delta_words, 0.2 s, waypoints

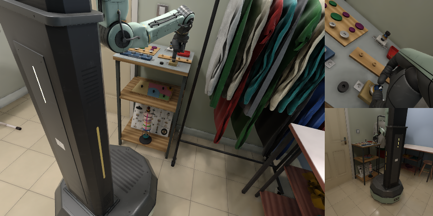R 115 346 956, 0 100 -2, 18 2 98, 7, tips 22 36 129, 24 72 131, 8 53 77, -13 50 68. Base. Camera 1209, 8 60 80, 99 -13 0

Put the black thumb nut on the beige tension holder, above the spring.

R open 8t500496500i499508500m500498509r500499506
